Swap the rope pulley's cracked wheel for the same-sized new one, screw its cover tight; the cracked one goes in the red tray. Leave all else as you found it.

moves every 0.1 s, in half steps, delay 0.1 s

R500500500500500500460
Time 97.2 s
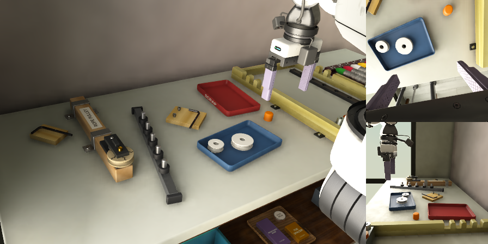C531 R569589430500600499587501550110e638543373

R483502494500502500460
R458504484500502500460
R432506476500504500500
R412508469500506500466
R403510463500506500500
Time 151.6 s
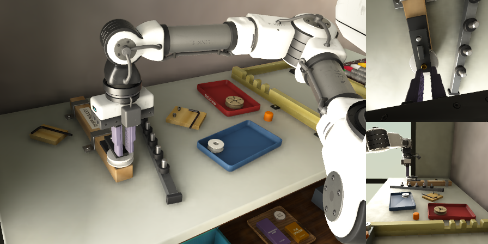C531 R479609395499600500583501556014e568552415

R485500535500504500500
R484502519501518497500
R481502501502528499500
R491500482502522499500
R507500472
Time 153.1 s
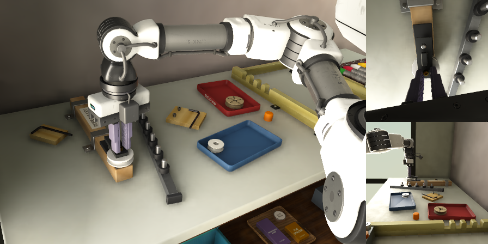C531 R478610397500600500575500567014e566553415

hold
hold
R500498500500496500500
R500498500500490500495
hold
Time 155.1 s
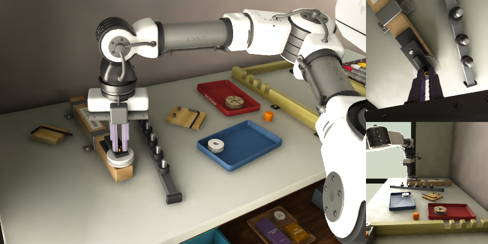C531 R478609396500600501599500511008e566549414

hold
hold
hold
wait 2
R503486503501502502534
R510470511502506506500
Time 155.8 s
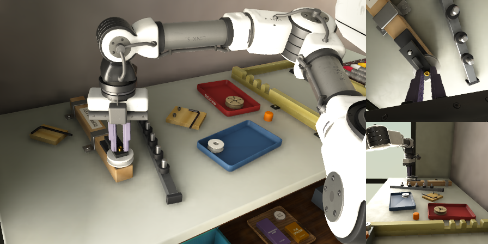C531 R478608397499600501600501509014e567548414

R531468533504512511500
R554476559507518519500
R568486575508520523500
R574494579511522524500
R577500580513522523500
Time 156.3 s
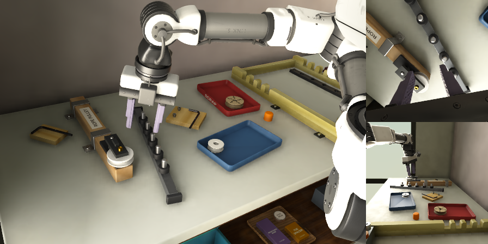C531 R492603412483598509598518493048e593549410

R577500580515522522500
R576500583515524522500
R575506581517524522500
R570524579518522519500
R559542574518522519500
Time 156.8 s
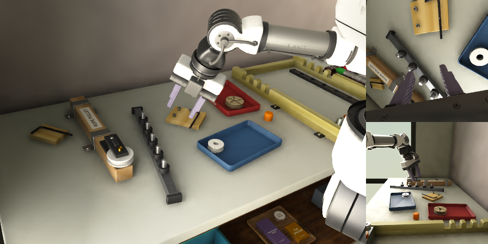C531 R513605434467590528589540477048e620558398

R537556553514520516500
R515558529513516512500
R502538512
hold
hold
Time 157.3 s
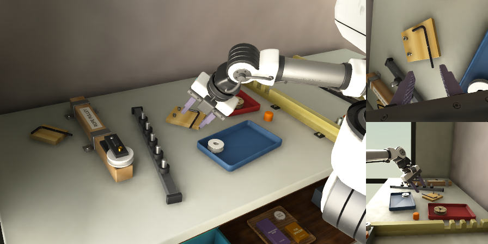C531 R518616442463584540582550471048e626567394

hold
R501508502500502500465
R501516504
R501518504
R499518503
R499518503
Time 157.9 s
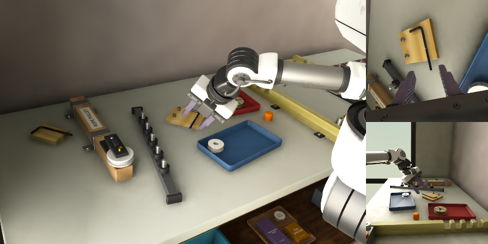C531 R518619442463584541582550471030e626569394

R500518504
R498516505
R496514506
R496512506
R496510506
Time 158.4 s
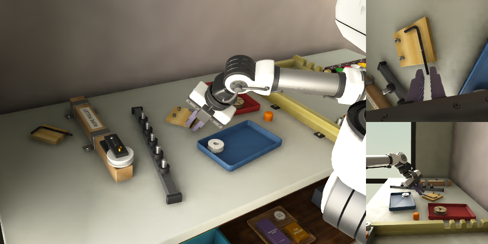C531 R517623444463584540582550471013e625571395

R497506503
hold
hold
R500500500500500500487
hold
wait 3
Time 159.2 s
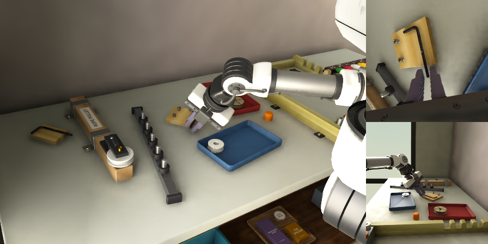C531 R516625444463584541582550471007e625572396

hold
R500494500
R500482500
R497468499497502499500
R496458500494506496500
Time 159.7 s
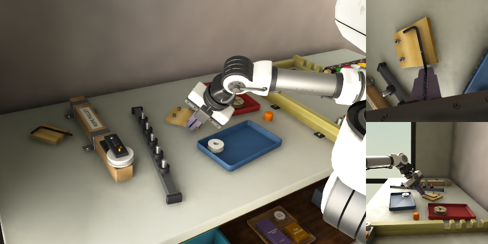C531 R516622444464584540582550470004e624570396

R489448498486512490500
R483436494478516487500
R474428486475518486500
R468430478473520484500
R463438469473520484500
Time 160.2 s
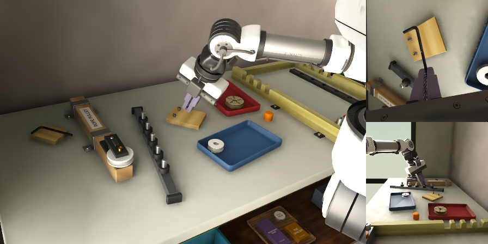C531 R512606442477593529581534452004e610554404

R457448465473520484500
R456460461473520484500
R453472460473520484500
R453480460473520484500
R453484460473520484500
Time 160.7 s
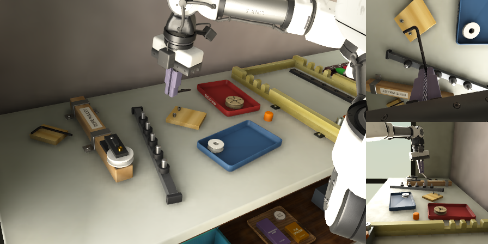C531 R500594432496600506573507432004e588544410

R454488462473520484500
R452490462473520484500
R453490464473520484500
R455492465475520484500
R455494465475520484500
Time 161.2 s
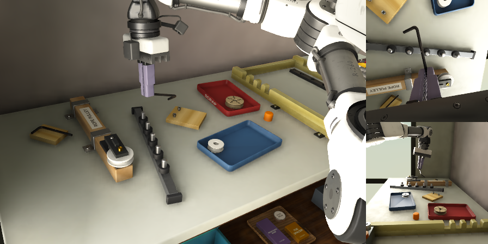C531 R487591422509597480557478421004e567544412

R456494467473520484500
R457496469473520484500
R457498469473520484500
R458500467473520484500e440510493
R458500468473520484500e443506489
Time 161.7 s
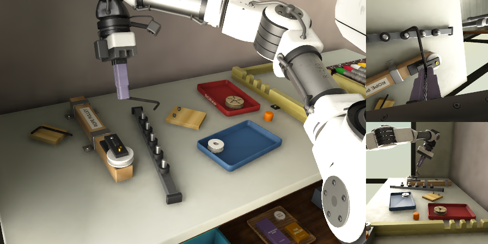C531 R475589413517587453536450421004e549548412

R459500470474520486500e446518492
R461504470473520484500e450530493
R462508472473520484500
R464510471473520484500
R464514471473520484500
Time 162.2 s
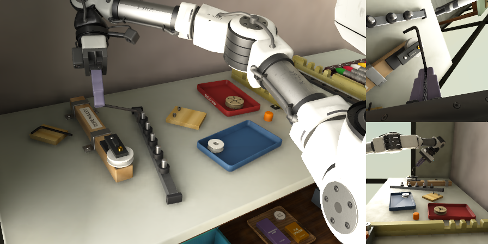C531 R464590405518569430513428432004e535556410

R465522470473520484500
R472530476475518486500
R481534488479516489500
R490528495486510492500
R497516499
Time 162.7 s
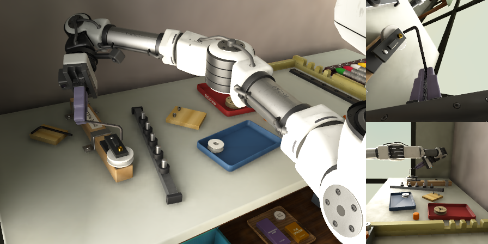C531 R457598399513549414493414450004e530567409

R500506500500502500500
hold
hold
hold
R500504500500498500500
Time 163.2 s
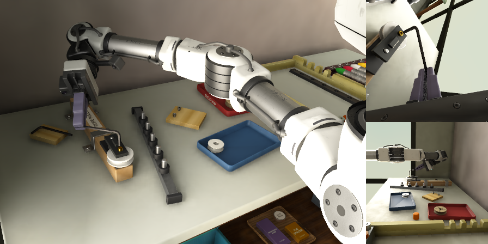C531 R457599399512548413492413451004e530567409

R500508500499496498500
R500510500
R500508500
R500508500
R500508500
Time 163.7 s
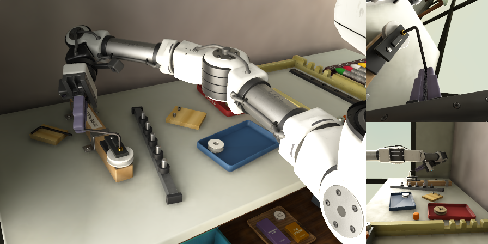C531 R457601399514548413492413451004e529569408

hold
hold
hold
R502500510501514502500
R503500520500526500500
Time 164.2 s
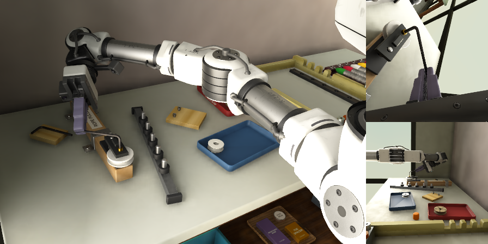C531 R457602400511548413490413451004e531569409

R507500525500532500500
R506500523501532502500
R509500524500532500500
R509500524500530500500e562488513
R511500524502530499500e564488512
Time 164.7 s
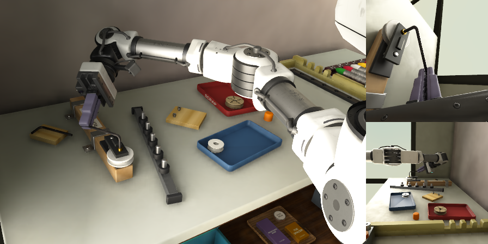C531 R459602405484547413477413457004e548568415

R513500523501532497500e570492510
R515500524500532500500
R515500522499528498500
R512500515499518498500
R507500506499504498500
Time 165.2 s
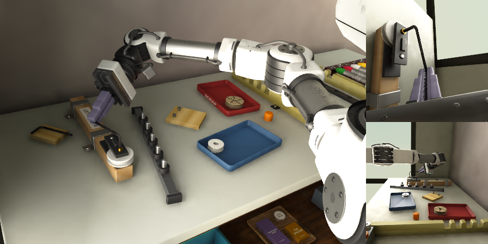C531 R461602410462548421467413463004e564567417

R499500496499486498500
R492500490499476498500
R495500491499480498500
hold
hold
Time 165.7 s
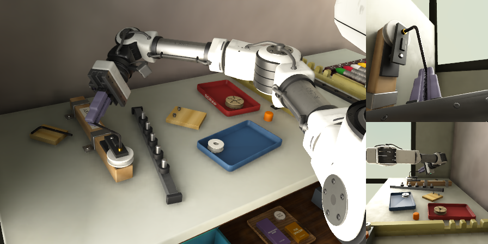C531 R460602408472548417470413460004e557568416

hold
R500494500
R500486500502498499500
R499476498507496502500
R501470497510492503500
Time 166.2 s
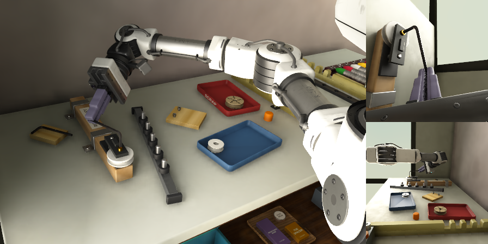C531 R460599408473550417471414458004e557566416

R507464502517484505500
R512460510524478508500
R519466516529476509500
R522474520528476507500
R525482521526476507500
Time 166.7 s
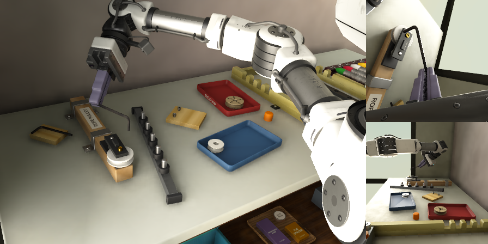C531 R464590411485565426487424436004e554556414

R525488521527476509500
R527492522529478509500
R529494521529478509500e519464493
R531496520529476509500
R530498519528476507500
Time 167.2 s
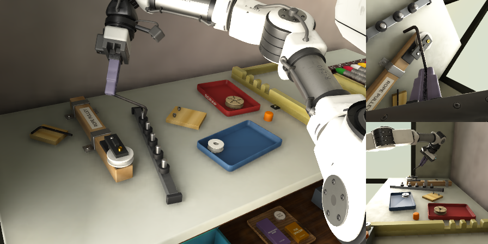C531 R472588417493582443509444418004e558547413

R533500520526478507500
R533500520527476509500
R536502521529476509500
R536502523528476507500
R538504522528478507500
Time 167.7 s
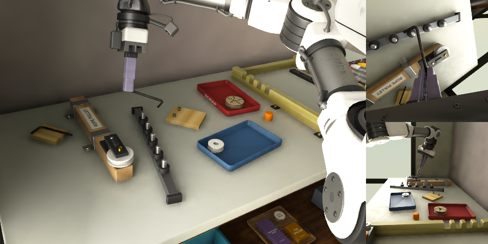C531 R481588423496594466532468411004e567541411

R538506522527478509500
R541508523527476509500
R539510526528476507500e555512499
R539510526528478507500e555518499
R542512527527478509500
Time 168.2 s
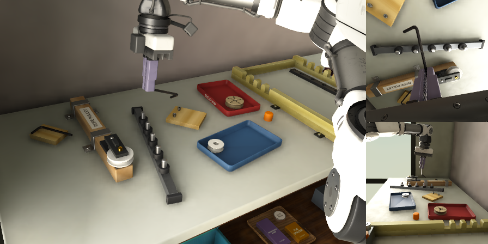C531 R492591429493599490552495415004e582541410

R543514529527476509500
R543516529528476507500
R543520531528476507500
R543526531527478509500
R543534531527478509500
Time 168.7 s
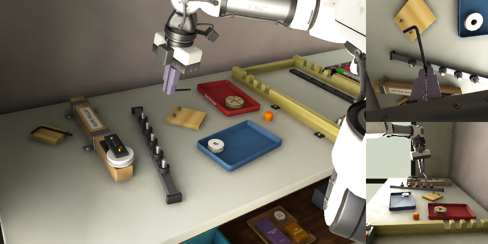C531 R504596437485598514569521431004e600544406

R541542530529476509500
R538552527529476509500
R536560521528478507500
R530566517526478507500
R525566510524478508500
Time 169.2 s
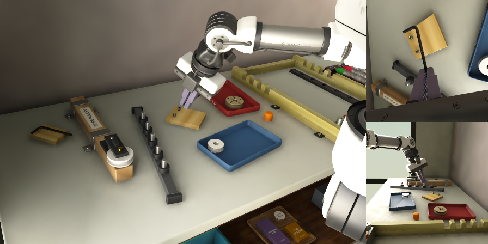C531 R513611444472590534579542456004e617554400

R519558506522482507500
R513544501517486505500
R506532500510492503500
R502524499
R500520500
